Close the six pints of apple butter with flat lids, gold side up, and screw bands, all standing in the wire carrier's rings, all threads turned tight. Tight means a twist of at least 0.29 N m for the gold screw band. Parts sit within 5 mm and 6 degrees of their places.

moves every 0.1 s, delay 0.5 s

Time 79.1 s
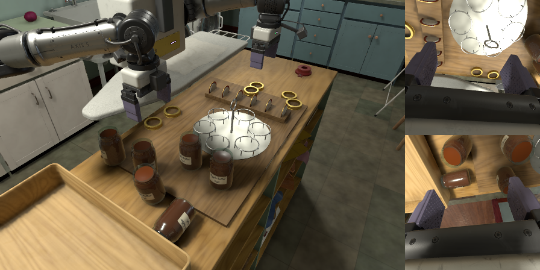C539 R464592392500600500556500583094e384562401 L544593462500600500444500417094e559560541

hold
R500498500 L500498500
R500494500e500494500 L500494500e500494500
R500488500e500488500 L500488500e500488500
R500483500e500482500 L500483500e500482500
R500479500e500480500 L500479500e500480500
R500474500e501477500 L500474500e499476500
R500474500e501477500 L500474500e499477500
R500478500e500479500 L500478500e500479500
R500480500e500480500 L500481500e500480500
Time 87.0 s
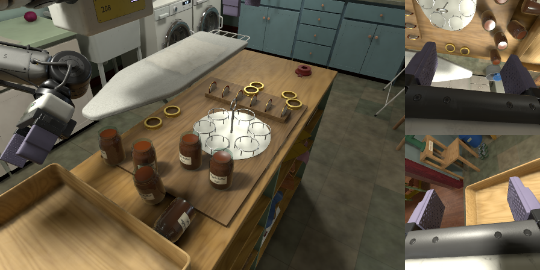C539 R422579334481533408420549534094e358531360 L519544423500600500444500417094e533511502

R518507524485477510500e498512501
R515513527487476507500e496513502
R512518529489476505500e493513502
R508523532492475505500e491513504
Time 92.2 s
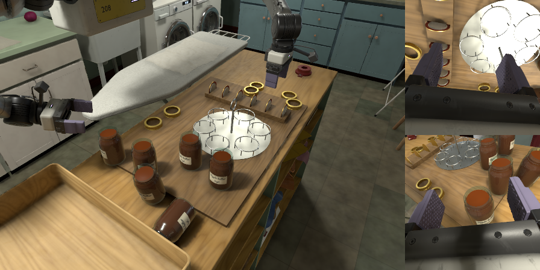C539 R412617420598516510511500401094e341547368 L560615468500600500444500417079e547547545

L511525511
L505517505
L502508501
L500503500
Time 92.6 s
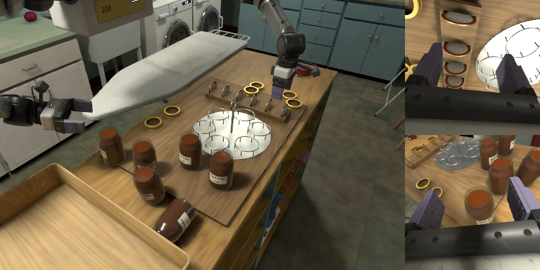C539 R412617420598516510511500401094e341547368 L570633479500600500444500417079e545555550

L500500500
L500500500500499500500
L500500500
R500500500500500500494
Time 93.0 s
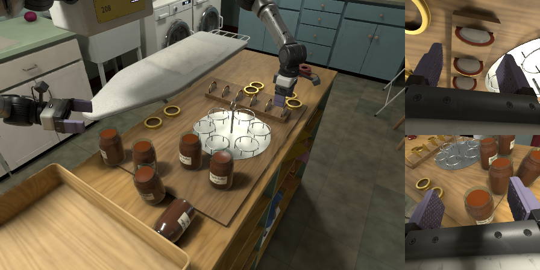C539 R412617420598516510511500401094e341547368 L574643484500600500444500417079e543561550

R501503500
R503508500
R507518501
R510528501e519528496
R514538501e520537500 L500502500
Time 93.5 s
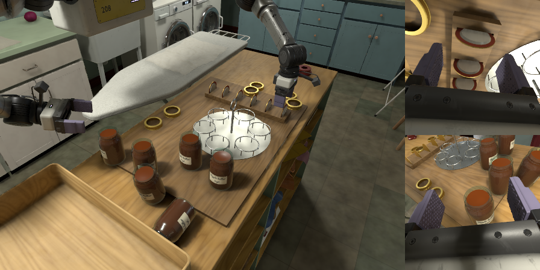C539 R412617420598516510511500401094e341547368 L574643484500600500445500416079e543561550

R515545502e518542505 L500506499
R516546502e518541506 L500513499
R516541502 L500519499
R515532501 L499523499e497510490
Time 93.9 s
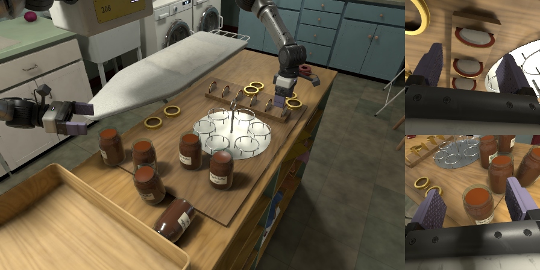C539 R413622420598516511511500401088e347555367 L574643484500600500445500416079e543561550

R512523501 L500521499
R509514500 L501515499
R505508500 L500509500
R503503500 L499504499
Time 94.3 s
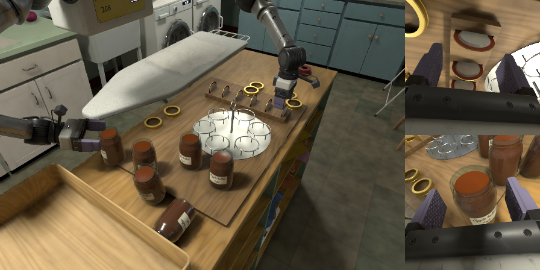C539 R420640420598515511511500401088e355571369 L574647483500600500445500416079e543564548

R501501500
hold
R500500500500500500472 L500500501500500500472
hold
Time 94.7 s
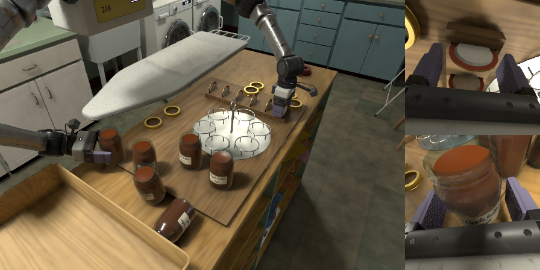C539 R424649421598515510511500401088e359577370 L574654483500600500445500416079e541567545

hold
hold
hold
hold
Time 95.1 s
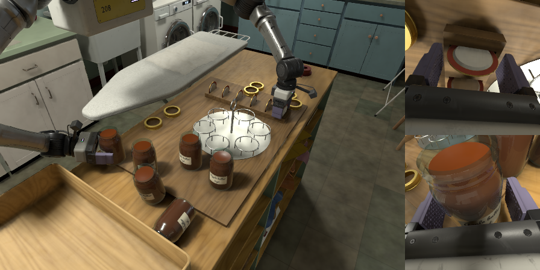C539 R425649421598515510511500401088e359577370 L574655483500600500445500416079e541567545

hold
hold
hold
hold
